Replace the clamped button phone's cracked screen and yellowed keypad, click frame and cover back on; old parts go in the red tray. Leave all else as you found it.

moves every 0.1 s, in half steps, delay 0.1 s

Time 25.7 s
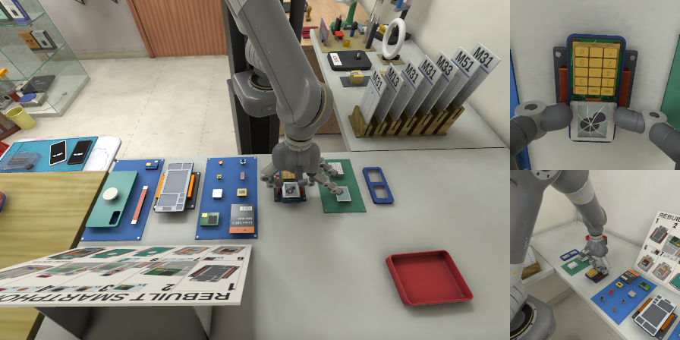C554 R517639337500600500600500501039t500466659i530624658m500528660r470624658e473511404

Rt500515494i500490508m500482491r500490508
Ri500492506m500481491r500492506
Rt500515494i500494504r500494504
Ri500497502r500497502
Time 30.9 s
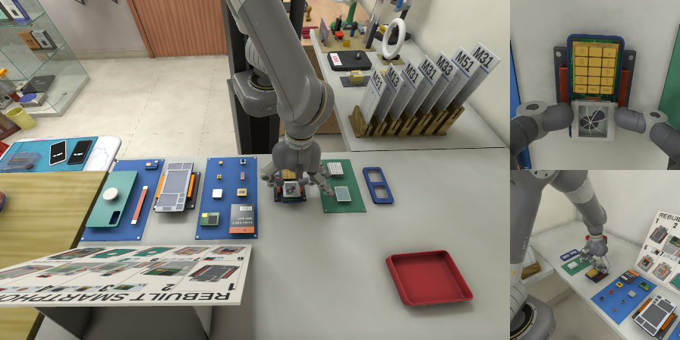C554 R517638337500600500600500501038t500467659i530606672m500529660r470606672e474511405

hold
R500496500
R500494500
R500494500
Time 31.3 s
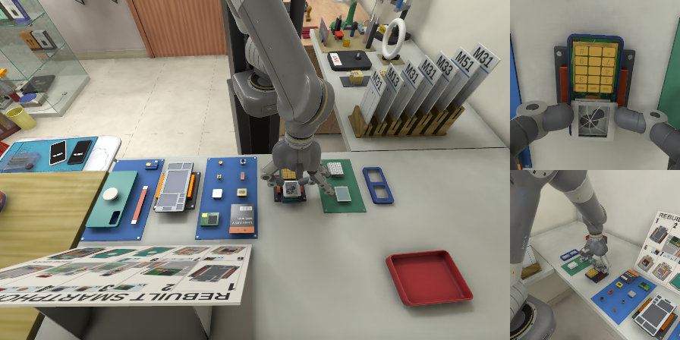C554 R517637337500600500600500501038t500467659i530606672m500529660r470606672e474511405

R500492500
R500490500
R500490500
R500494500
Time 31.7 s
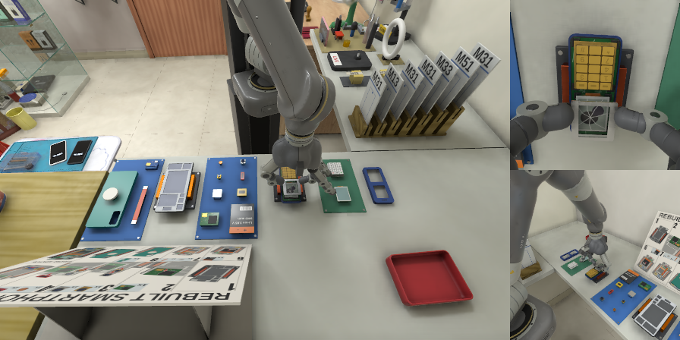C554 R517635337500600500600500501038t500467659i530606672m500529660r470606672e474510406

hold
hold
R500488496t500511495i500502499m500485493r500502499
R499476487t500509496m500488495
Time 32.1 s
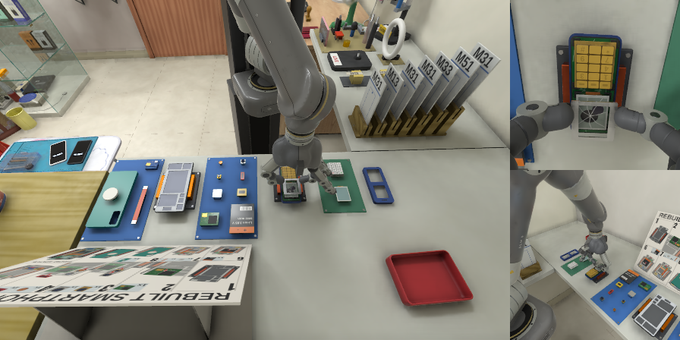C554 R517634337500600500600500501038t500467659i530606672m500529660r470606672e474510407

R499476459500504500500t500507497m500491496
R501486427501508498500t500506498m500493497
R503504406501512496500t500505498m500494497
R502524408501514496500t500504498i500502499m500495497r500502499
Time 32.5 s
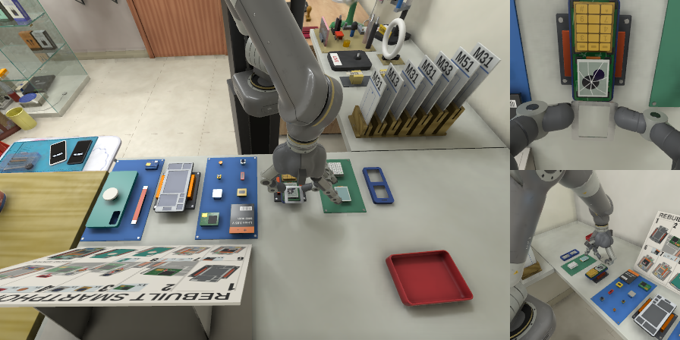C554 R518630325502600500600498497038t500467659i530607671m500529660r470608671e474512402

R500548435499512497500i500503498m500495498r500503498e486548432
R502562464498510499500i500505497m500496498r500505497e488540450
R502552486496506499500t500503499i500505496r500505496
R501536498i500506496r500506496
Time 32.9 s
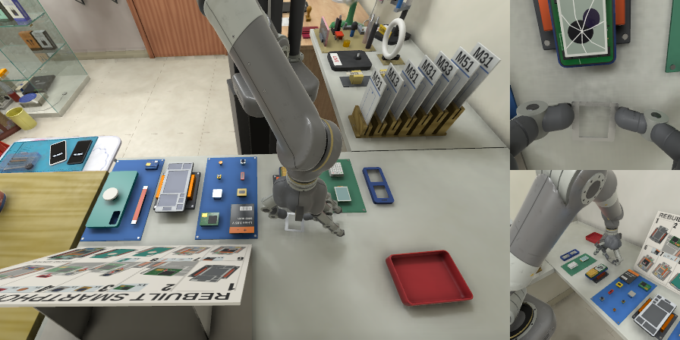C554 R518641312503600501599497488039t500468659i530610669m500530660r470610669e471523386

R499524502i500506495m500496499r500506495
R500518500i500507495r500507495
R500510500500500500500i500506495m500497499r500506495
Rt500502499i500506495r500506495
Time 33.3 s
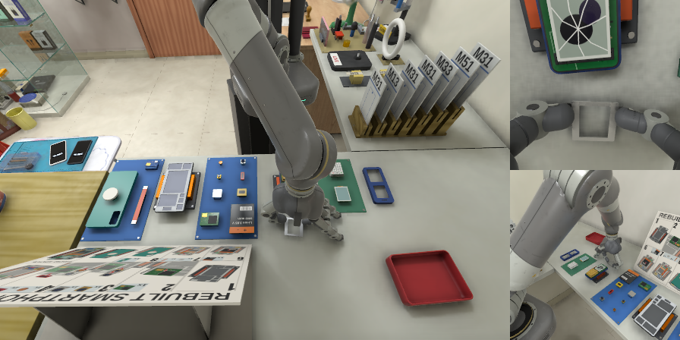C554 R518646312504600500599496488039t500468659i530613667m500530660r470613667e470525384

hold
Ri500505496r500505496
Ri500504497m500497499r500504497
Rt500501500i500501499m500499500r500501499
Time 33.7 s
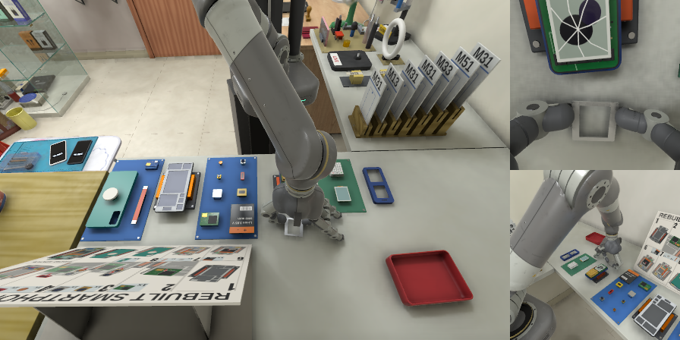C554 R518646312504600500599496488039t500468659i530614666m500530660r470614666e470525383

R500498500t500499500i500499501m500501500r500499501
Rt500497500m500502500
Rt500496500m500504500
Rt500496500i500506495m500504500r500506495
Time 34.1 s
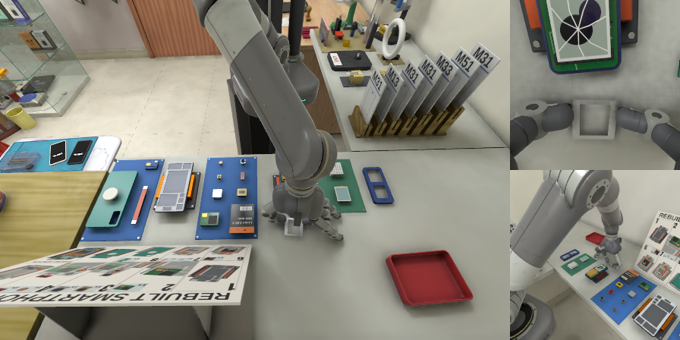C554 R518646312504600500599496488041t500467658i530612667m500531660r470612667e470525384

Ri500507494r500507494
Ri500506495r500506495
R500498500
R500488500i500505496r500505496
R499474502t500503499i500510491m500496499r500510491
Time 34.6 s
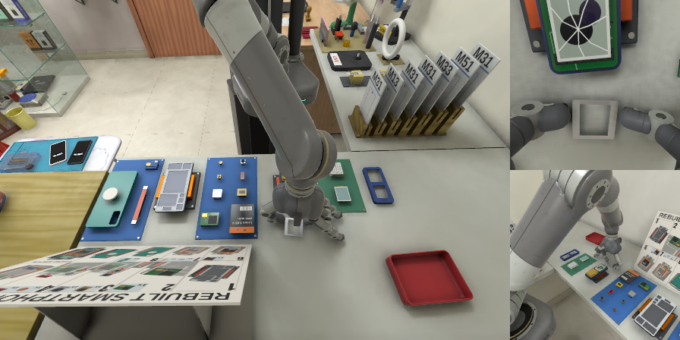C554 R518646312504600500599496488047t500464658i530614666m500534661r470614666e470525384

R500450506500496500500t500504499
R500434517499492502500m500496500
R499438545499488502500t500503500i500507494r500507494
R499458573501486503500t500504499i500505495m500496499r500505495e505458569
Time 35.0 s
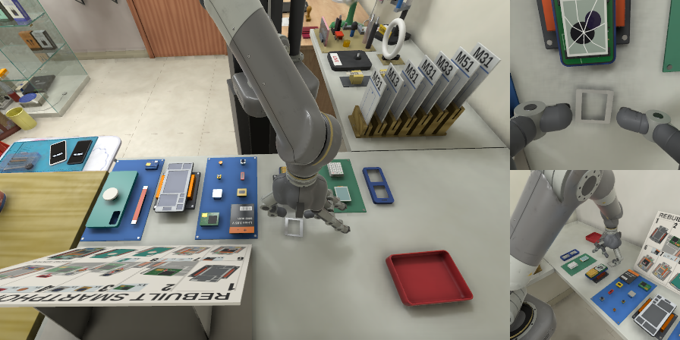C554 R518636314503600499600497491041t500466658i530618662m500531660r470618662e471520390

R498482581501488503500t500501500i500505495m500499500r500505495
R497504577502490501500i500505496r500505496
R500516549502494501500i500503497r500503497
R500520522i500503497r500503497
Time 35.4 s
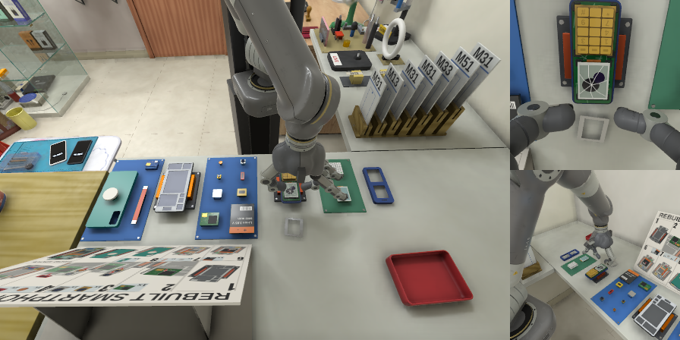C554 R517631331502600499600498500037t500469657i530620661m500529660r470620661e473511405

R500514504i500505496r500505496
Ri500503497r500503497
hold
Ri500505496r500505496
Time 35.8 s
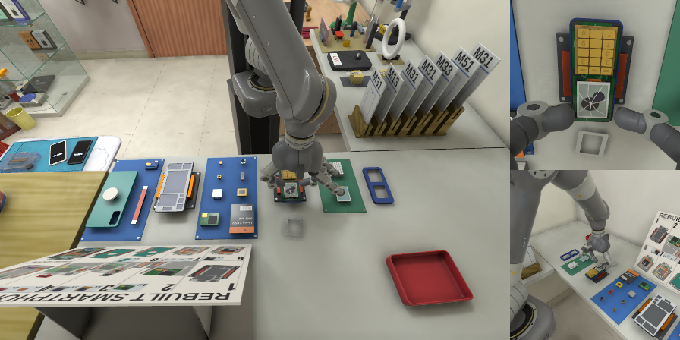C554 R517633333501600499600499501037t500468658i530621660m500529660r470621660e474511405

R500502500i500505496r500505496
R500510500
R500518500
R500520500501500498500
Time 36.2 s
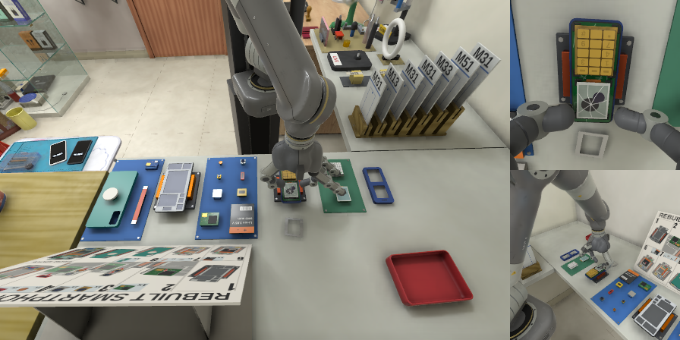C554 R517634333501600500600499501037t500468658i530624658m500529660r470624658e473511404

R498520499
R498516499
R500512500
R500506500
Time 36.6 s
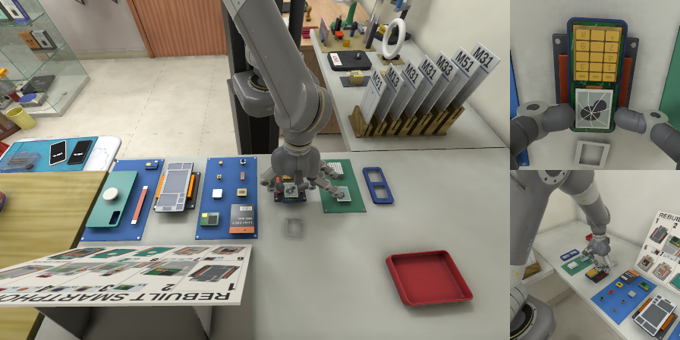C554 R517639333502600500600498501037t500468658i530624657m500529660r470624657e472513402

R500502500
hold
Rt500505500m500495500
hold
Rt500505500m500495500
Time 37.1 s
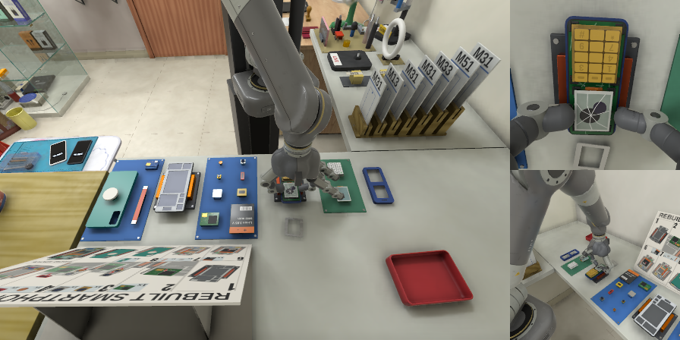C554 R517640333502600500600498501036t500469658i530625657m500528660r470625657e472513401

Rt500499500m500495500
Rm500495500
Rt500500499i500499501m500498499r500499501
Ri500497502m500500499r500497502
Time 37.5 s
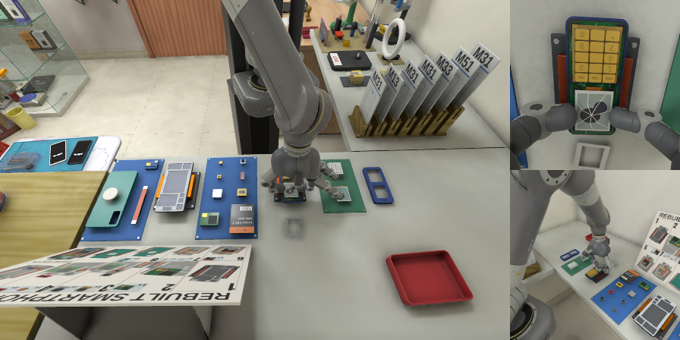C554 R517639333502600500600498501029t500470658i530625657m500523660r470625657e472513401

Ri500496503r500496503
R500496500t500503499i500496503m500498499r500496503
R500494500i500495504r500495504
R500492500
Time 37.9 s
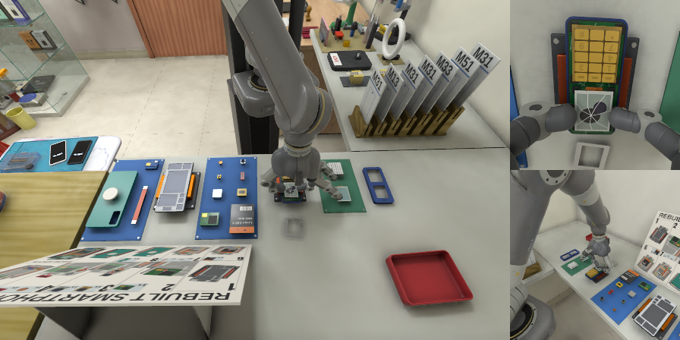C554 R517639333502600500600498501029t500471658i530620660m500523660r470620660e472513401

R500488500t500502500i500496503r500496503
R500486500
R500484500
R500488500
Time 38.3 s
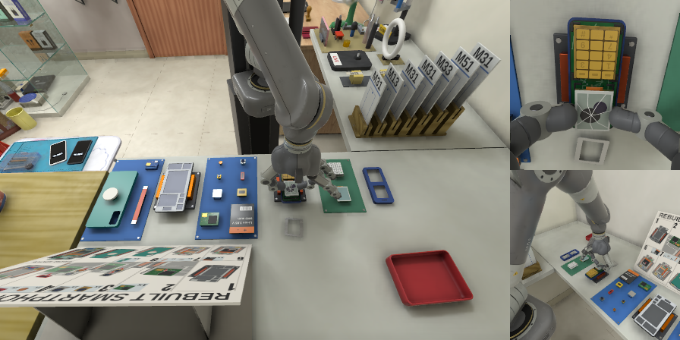C554 R517636333502600500600498501029t500471658i530616664m500524660r470616664e473512403

R500494500
hold
hold
hold
R500492500
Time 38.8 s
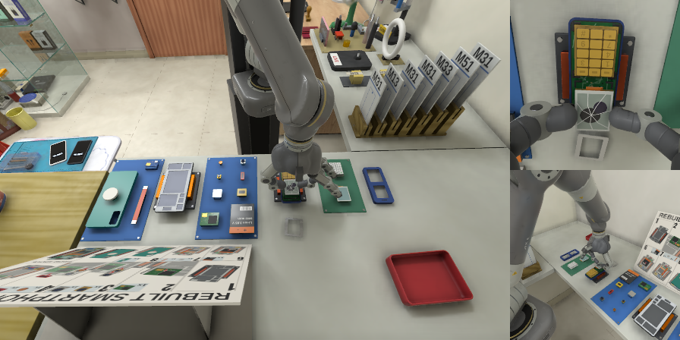C554 R517635333502600500600498501029t500471658i530616664m500524660r470616664e473512404

R503482499
R514470491
R530466480502498501500
R552476463502494501500e506516459
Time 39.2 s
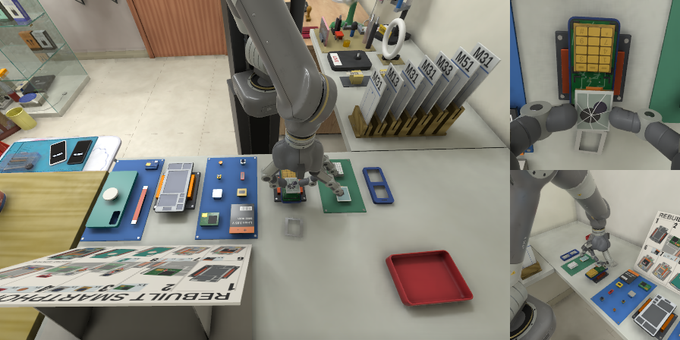C554 R519631332502600500600498501029t500471658i530616664m500524660r470616664e474511405

R570490448500490500500e509528435
R580498441500488500500e517534425
R581502442500488500500
R581504442498486499500
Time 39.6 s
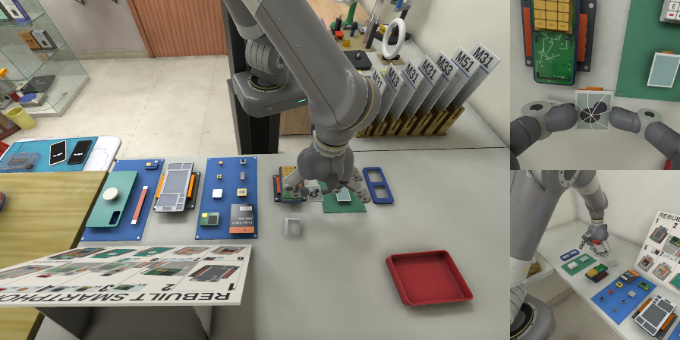C554 R533628322502600501600498508029t500471658i530616664m500524660r470616664e477516392

R580502441499484497500
R581502442499484497500
R582502440498484499500
R582502440498484499500
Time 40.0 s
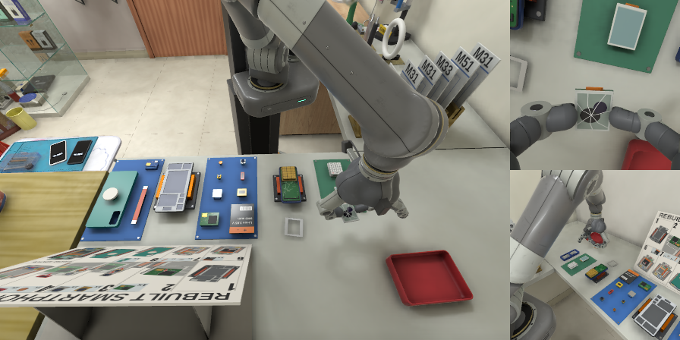C554 R551629309503600502598497519029t500471658i530616664m500524660r470616664e486526376

R581502442498484499500
R580504441498484499500e561556449
R580504441499486497500
R580504441499488497500
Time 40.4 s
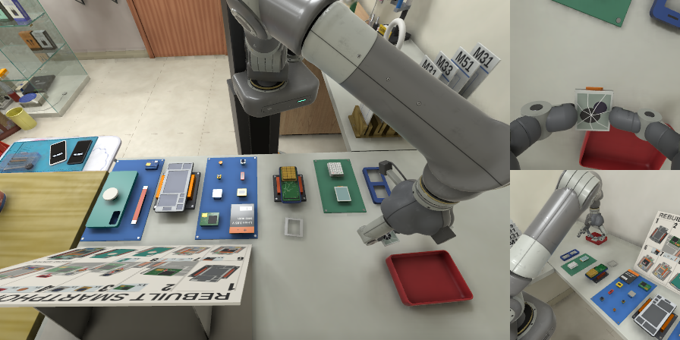C554 R569629296502600502595497531029t500471658i530616664m500524660r470616664e500538363

R576502444498490499500
R566500453496492499500
R552500463
R532500474498498499500
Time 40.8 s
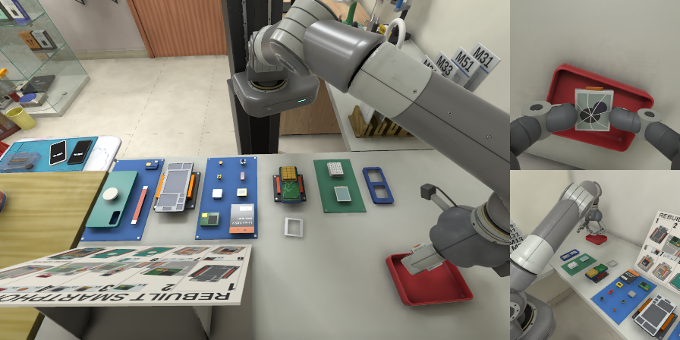C554 R586630284503600503592496539029t500471658i530616664m500524660r470616664e519551356

R519500484
R509500493
hold
hold
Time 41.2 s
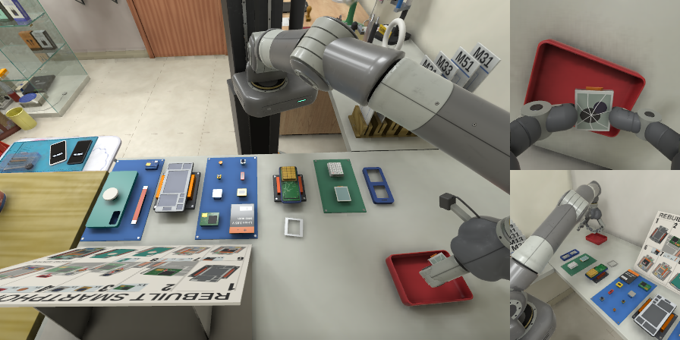C554 R591630280503600502592496539029t500471658i530616664m500524660r470616664e527557355

hold
R497510501498494499500
R497524503498488499500
R494542504500484500500
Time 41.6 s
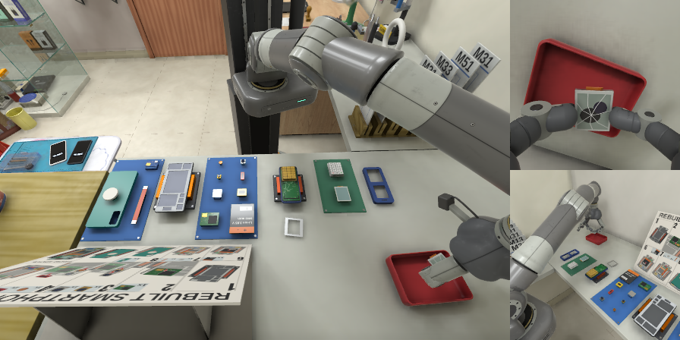C554 R591631280503600501591496541029t500471658i530616664m500524660r470616664e526557355

R494552504500482500500
R495550502
R497538501500496500500e490518492
R500528500
